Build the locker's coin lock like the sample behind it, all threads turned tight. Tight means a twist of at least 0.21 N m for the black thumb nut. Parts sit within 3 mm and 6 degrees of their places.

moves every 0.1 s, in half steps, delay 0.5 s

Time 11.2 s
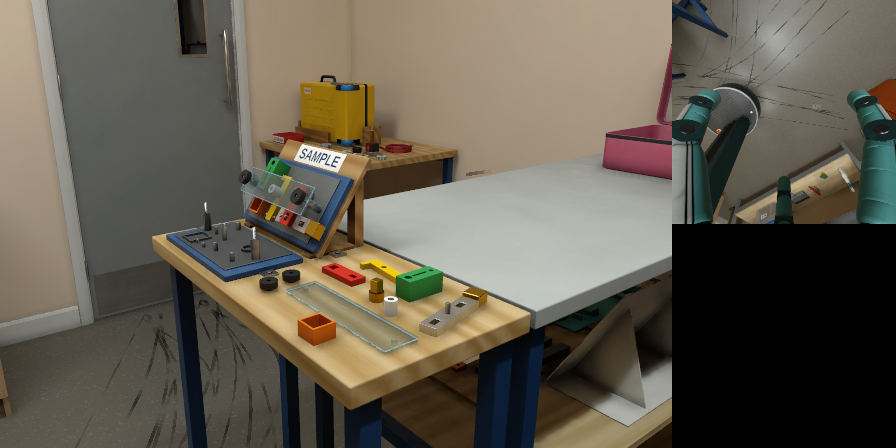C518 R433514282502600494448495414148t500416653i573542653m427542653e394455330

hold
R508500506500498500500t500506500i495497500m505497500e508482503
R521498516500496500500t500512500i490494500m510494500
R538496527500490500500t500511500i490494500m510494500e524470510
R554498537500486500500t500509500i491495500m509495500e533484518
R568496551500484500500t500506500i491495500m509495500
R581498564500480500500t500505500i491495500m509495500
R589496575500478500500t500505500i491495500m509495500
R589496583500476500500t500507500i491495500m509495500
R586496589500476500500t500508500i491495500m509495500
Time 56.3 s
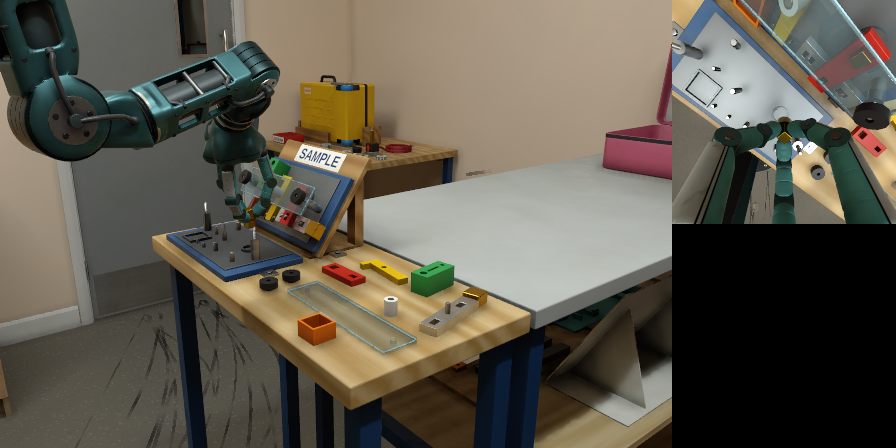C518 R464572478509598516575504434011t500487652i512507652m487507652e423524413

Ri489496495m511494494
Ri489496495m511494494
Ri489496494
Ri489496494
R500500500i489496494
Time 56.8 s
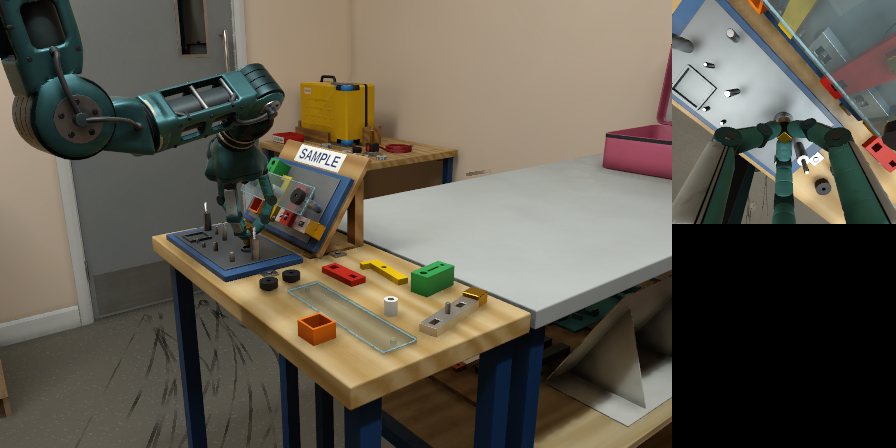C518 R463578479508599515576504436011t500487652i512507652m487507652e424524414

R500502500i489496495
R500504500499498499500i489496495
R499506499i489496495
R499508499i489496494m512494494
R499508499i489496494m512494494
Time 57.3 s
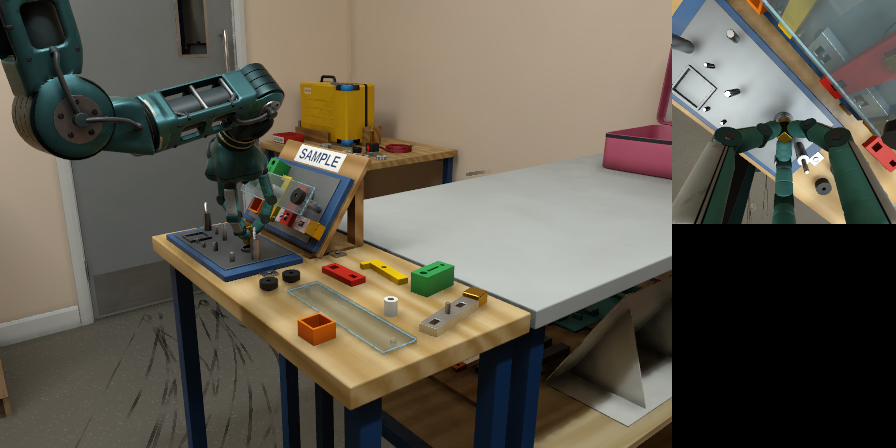C518 R463578479507598516576504435011t500487652i512507652m487507652e424524414

R499504496i489496494m512494494
R499500496497500500500i489496494m512494493
R500500500496500501500i489496495m512494494
R501502504490500504500i489496494m512494493
R504504507483500508500i489496495m512494494
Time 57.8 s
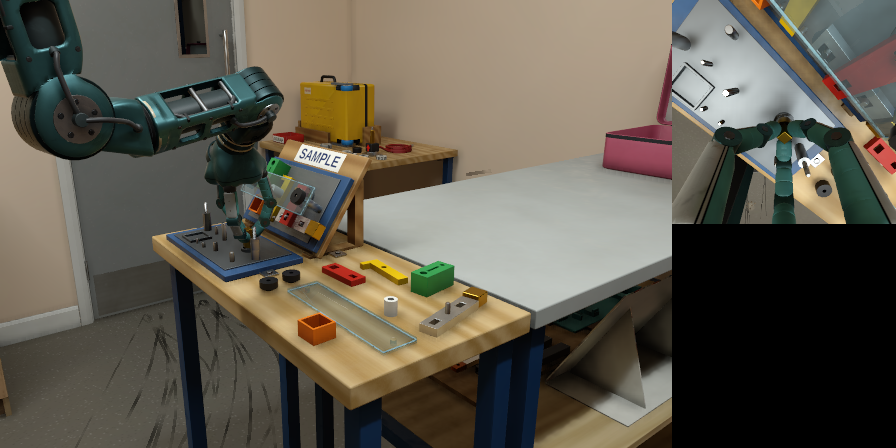C518 R463579478508599515577504436011t500487652i512507652m487507652e424524414

R503504508479500510500i489497495m512494494
R503504508482500507500i489497495m512494494
R503504506489500506500i489497494m512494493
R501500501i489497494m512494493
Ri489497495m512494494
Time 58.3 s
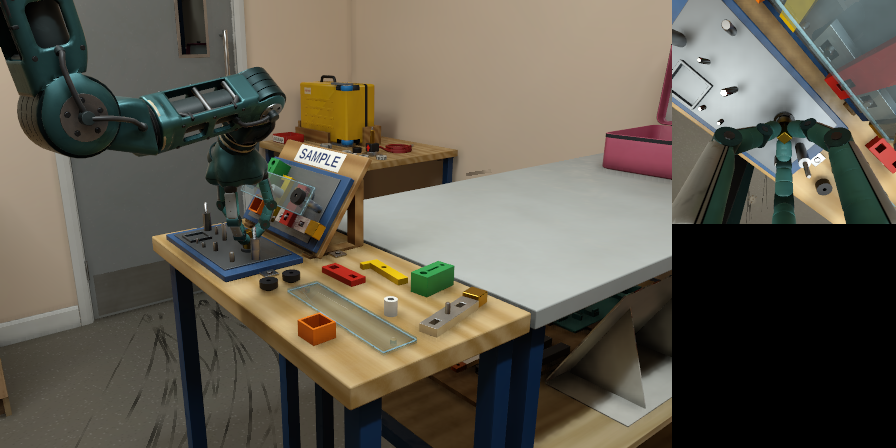C518 R463580478507599512577502436011t500487652i512507652m487507652e425524415

Ri489497495m512494494
Ri489497495m512494494
Rt500503499i494498498m506497497
Rt500499500i499500500m501500500
Ri501500500m499500500
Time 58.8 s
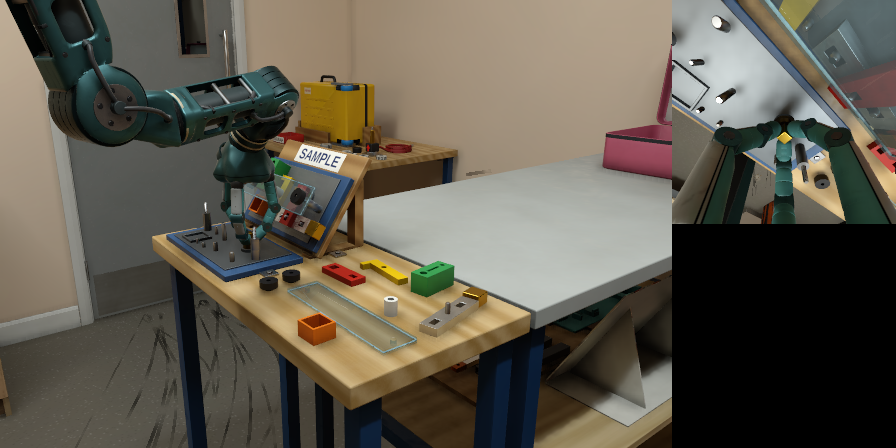C518 R464581479500600499577499436011t500487652i512507652m487507652e431522422

Rt500498500i501501500m499501500
Ri502501499m498501499
Rt500497499i502501499m498501499
Rt500491500i507504500m493504500
Rt500489501i509505501m492505501
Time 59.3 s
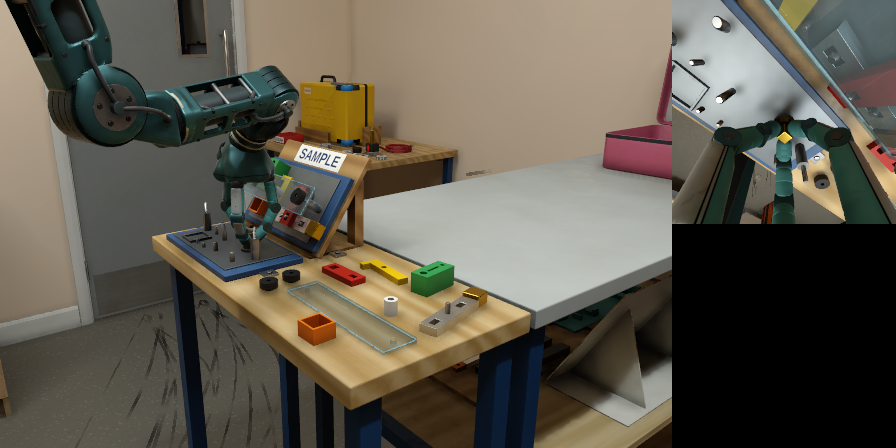C518 R464581479500600499577499436013t500486652i513507652m486508652e431522422

hold
hold
Rt500498500i502501500
hold
hold
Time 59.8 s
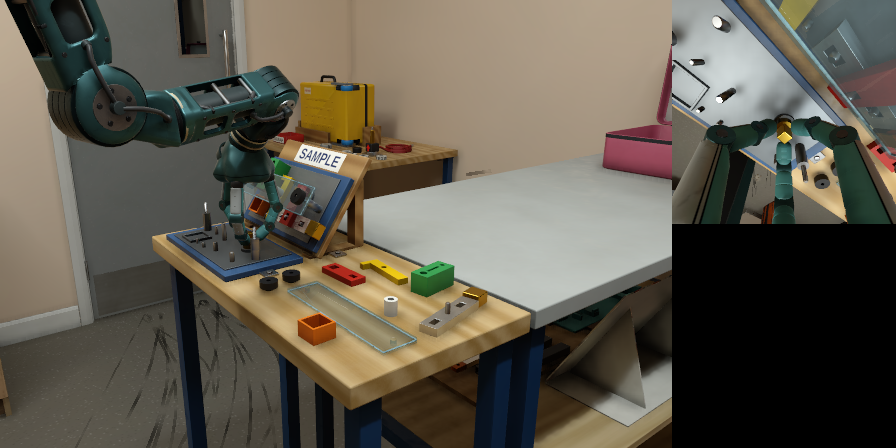C518 R464581479500600499577499436025t500479652i517510652m482510652e431522422

hold
R500492500
R500478500
R503462494503502497500
R506448486508506494500
R514448469516516490500
R524460448525528483500
R541478434531538480500
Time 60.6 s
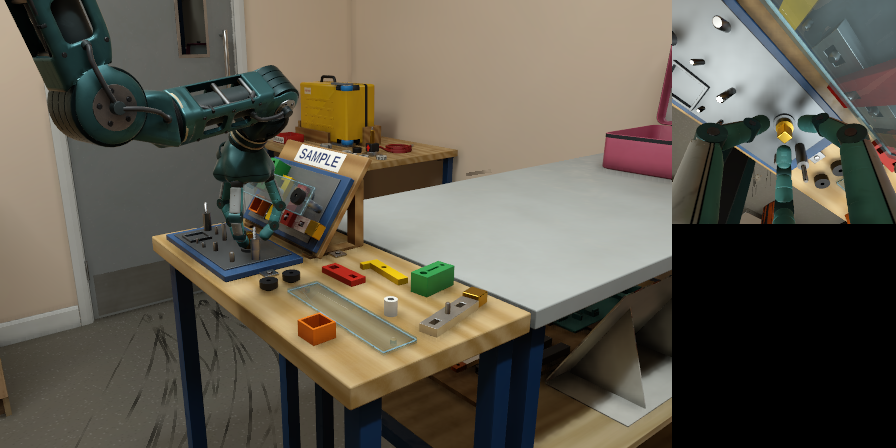C518 R464580479500600499577499436037t500473652i523513653m477513653e431522422

R562492426533548479500
R588498438525554483500
R612502459514556492500
R624502480506552503500
R626502493500546508500
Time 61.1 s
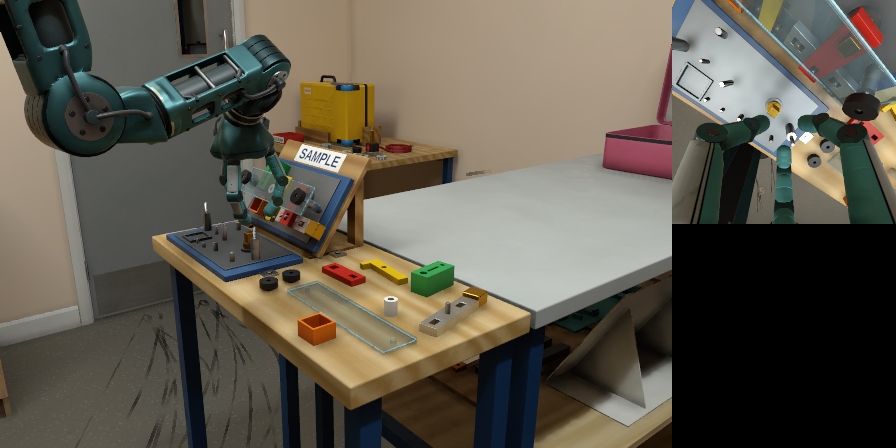C518 R467569474508599510569501428037t500473652i523513653m477513653e424524413

R616506500494538517500
R599510503489532523500
R579514503487524527500
R564518501484520527500
R549526501486516523500
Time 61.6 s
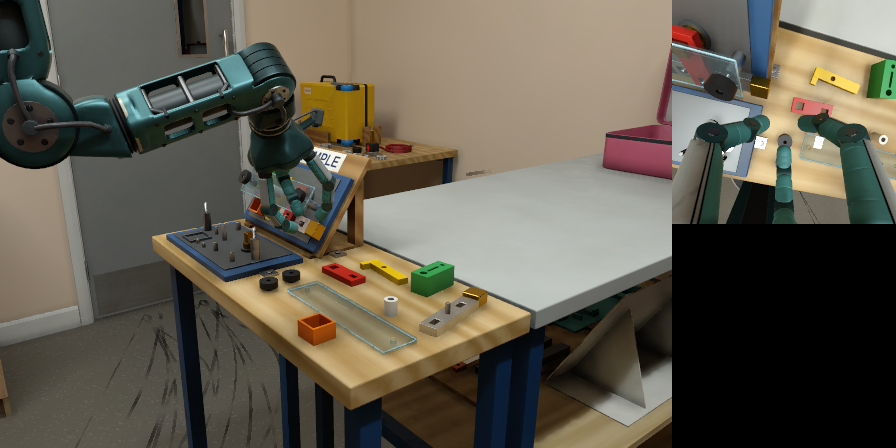C518 R491567460526595520530511405037t500473652i523513653m477513653e421525408

R537532503492510517500
R524534501496506510500
R511530500499504504500
R501522499
R500510500500500500500
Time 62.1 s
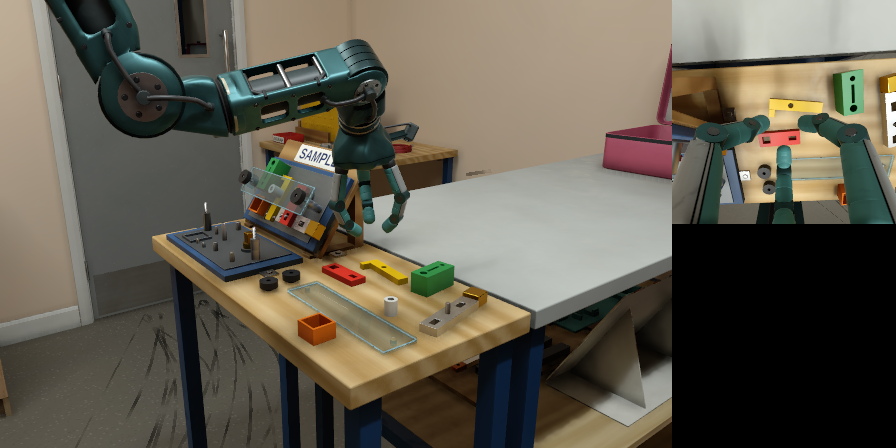C518 R515571460509599505501505400037t500473652i523513653m477513653e448517417

hold
hold
hold
R500510500
R501518499
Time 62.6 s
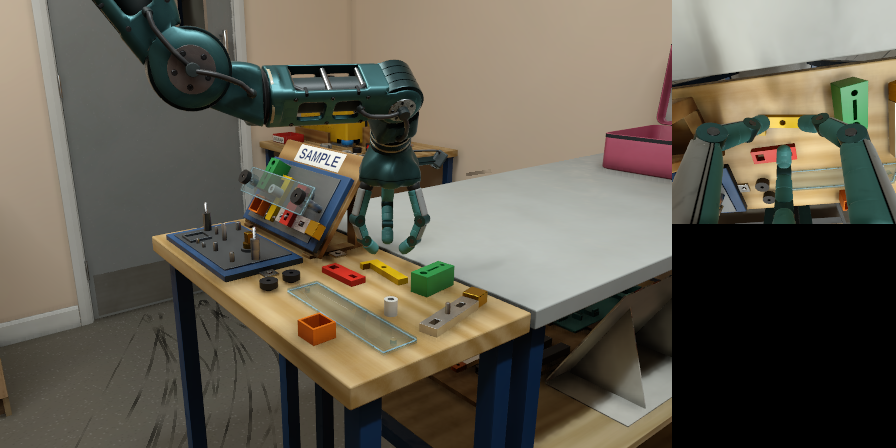C518 R520579460500600500495500400037t500473652i523513653m477513653e458511420

R501526499500498500500
R501530499
R500530500
R500524500
R500516500
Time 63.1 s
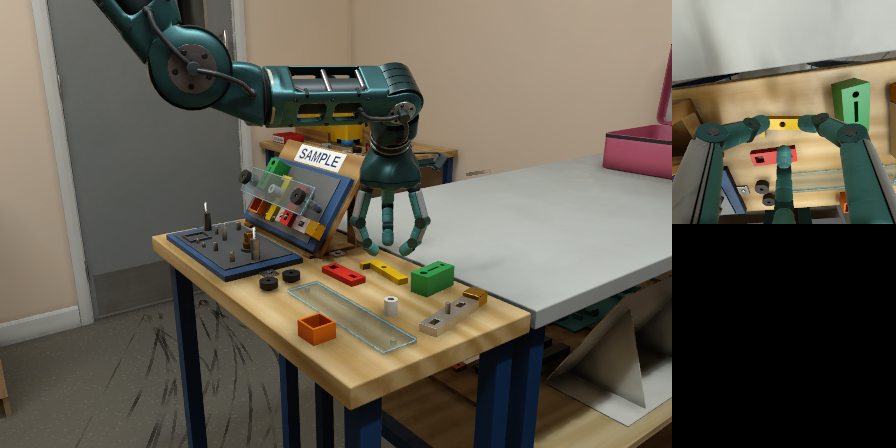C518 R521580460500600500495500400037t500473652i523513653m477513653e458511421

R500510500
R500506500
hold
hold
Rt500506500i496497500m505497500
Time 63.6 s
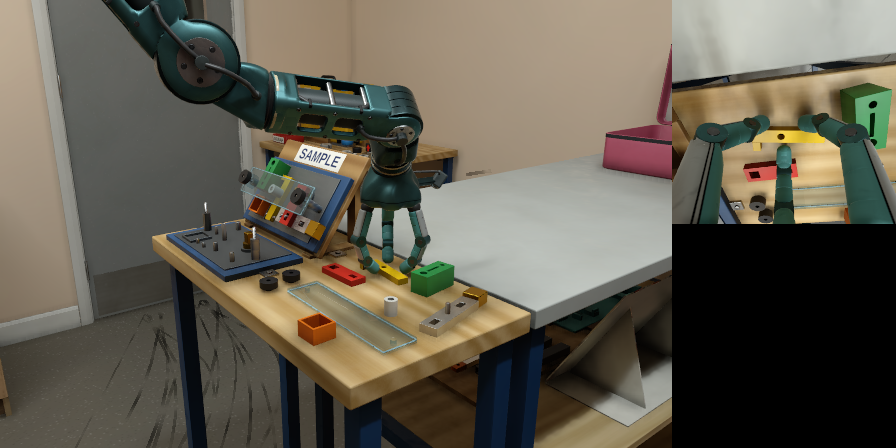C518 R521587460500600500496500400037t500473652i523513653m477513653e461510421

Rt500511500i491495500m509495500
Rt500503499i496498499m504497499
Rt500506498i491495497m509495497
Rt500506497i491495496m511494495
Rm510494496
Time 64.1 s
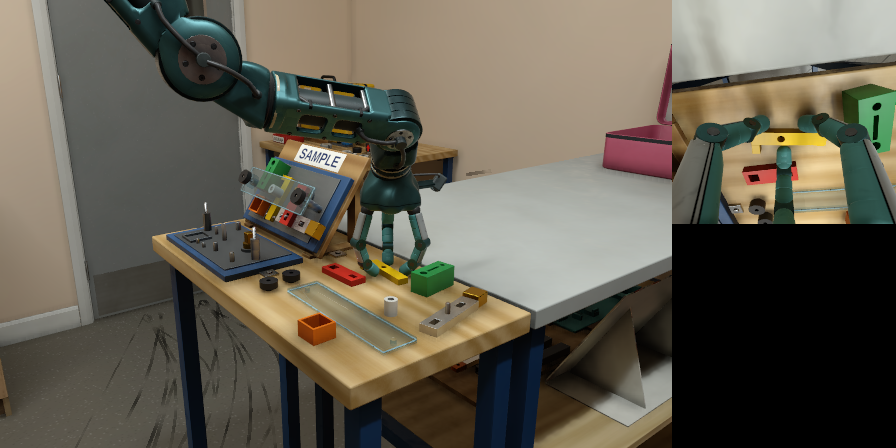C518 R521588460500600500496500400038t500473652i523513652m477514652e461509422

R500498500
R500484500
R492470500500494497500
R475462500501484496500
R460462500503470492500
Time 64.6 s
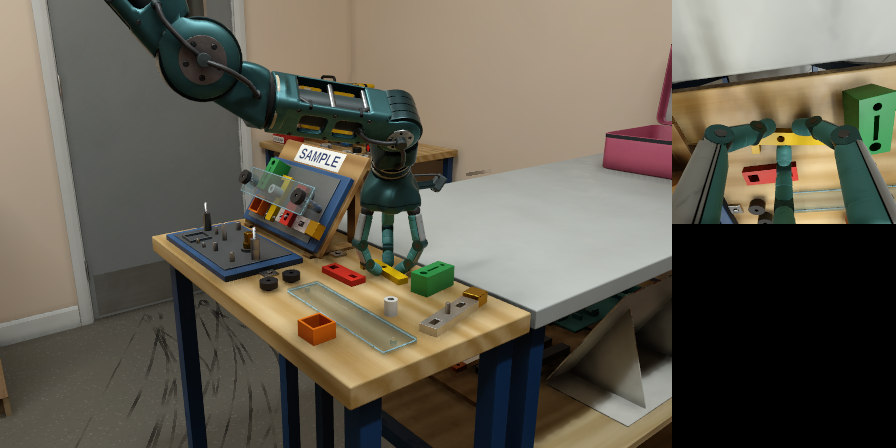C518 R521588460500600500496500400022t500481651i516509651m481511652e461509422

R453468499504454487500
R453476499504442484500
R458482500504436482500
R460486500501434482500
R460486500500434480500
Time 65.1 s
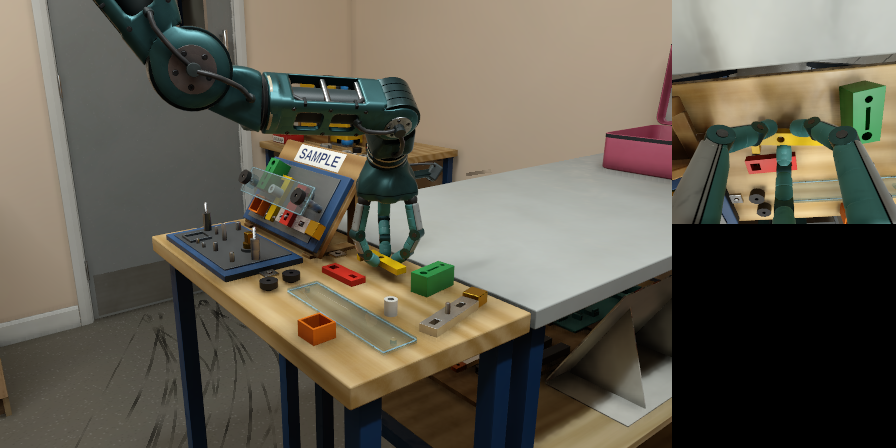C518 R519583460501600501501501400021t500482651i515508651m481511652e457512420

R459486499499434479500
R460486497497434477500
R462488499497436472500
R462490499499440467500
R462490499499442465500
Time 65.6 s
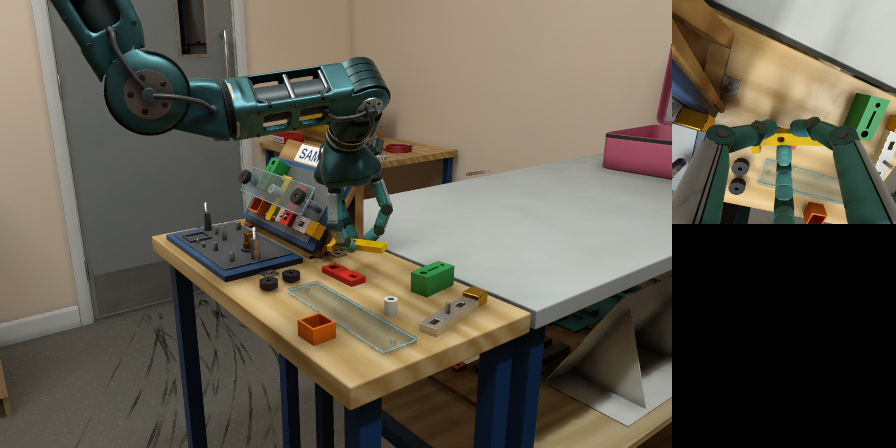C518 R507576460515599508550499414021t500482651i515508651m481511652e446518417

R462490499497442460500
R462490499494442460500
R462490501490442462500
R462490504486442463500
R462490507483442466500
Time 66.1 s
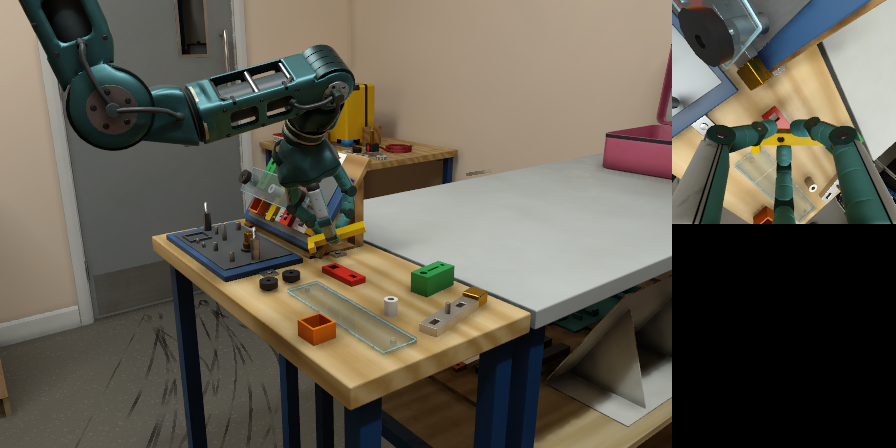C518 R498573460529594518586483451021t500482651i515508651m481511652e435522414

R462490507479442467500
R463490509476442470500
R463492511475442472500
R463492514473442473500
R466492517473442473500
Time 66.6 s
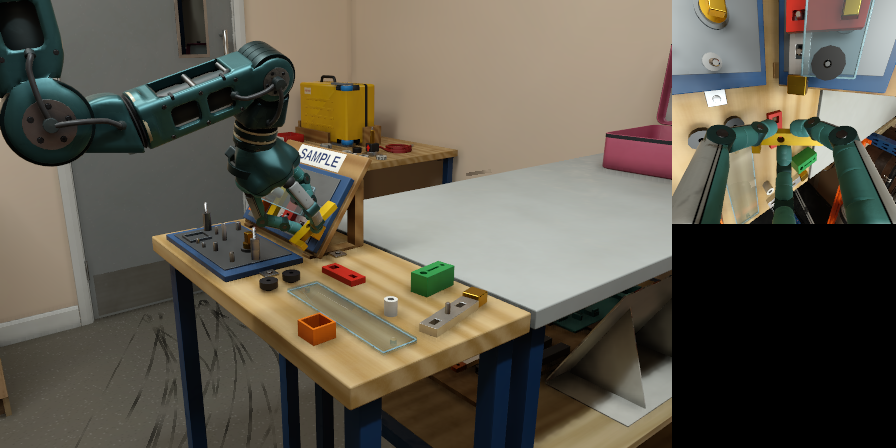C518 R488570460547581535585448507021t500482651i514508651m481511652e420525408

R466492517470442473500
R467494518472442475500
R469494523472440477500
R470496524469440480500
R473496527466442483500
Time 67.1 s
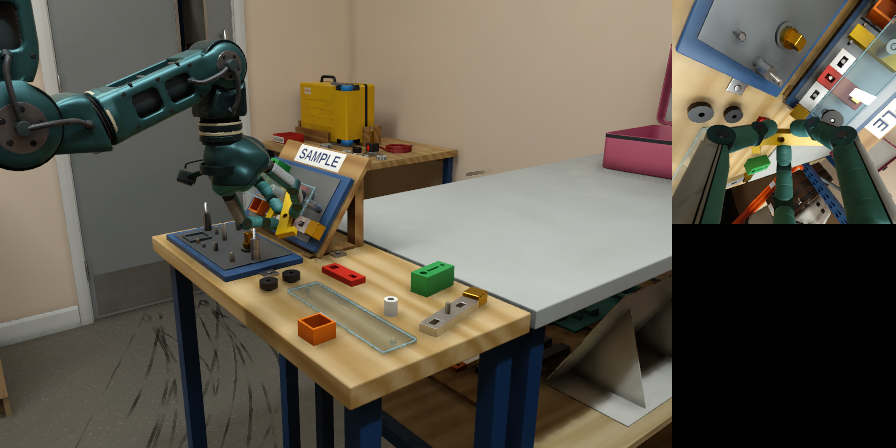C518 R478567463547577543551436558021t500482651i514508651m481511652e413525404

R476496527466442486500
R477496528465440490500
R477498528462440493500
R479498530462442496500
R480498531463442500500
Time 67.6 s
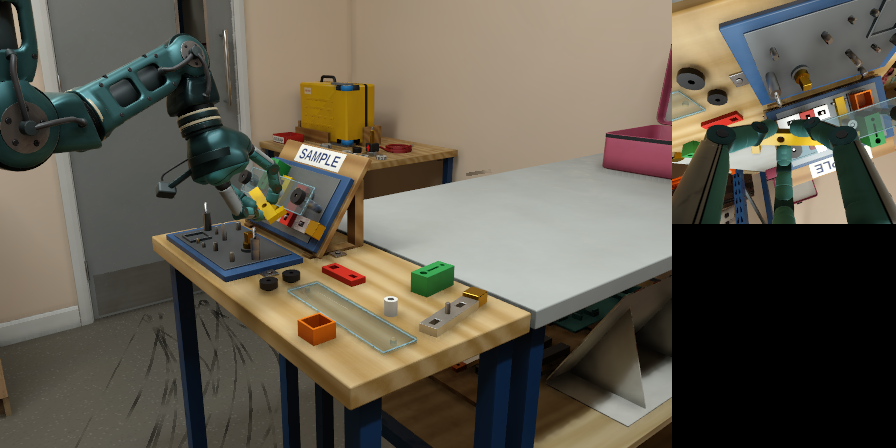C518 R469565469540579546497451587021t500482651i514508651m481511652e413525402

R482500530463440503500
R482502530465440504500
R482504530467438504500
R482504530472438503500
R480506528476438504500
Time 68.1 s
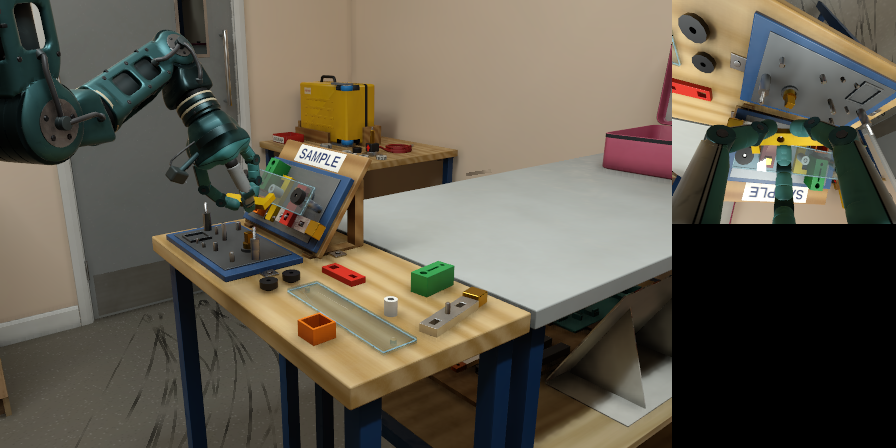C518 R463565475526589537451479585021t500482651i515508651m481511652e416525410

R480510528482444504500
R482514527486450503500
R483516523490456501500
R484520521492464503500
R489524517494474503500
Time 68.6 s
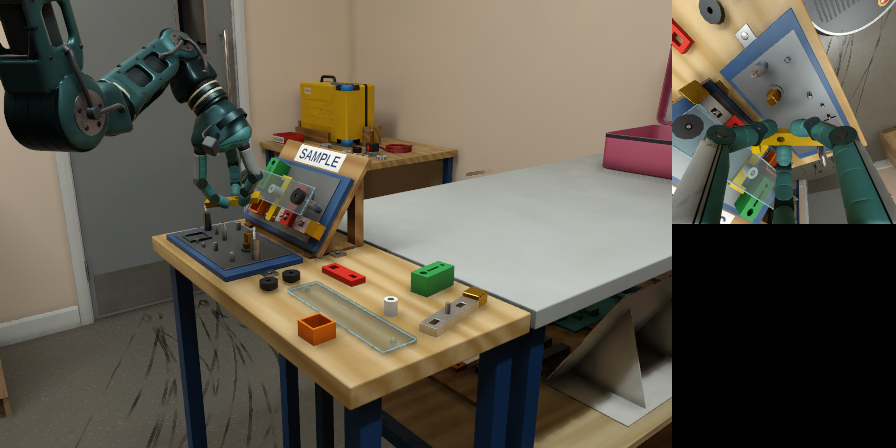C518 R457566483508599514410501544021t500482651i514508651m481511652e419523421

R492526511497482503500
R494524506499490501500
R497518503
R499508501
R500502500
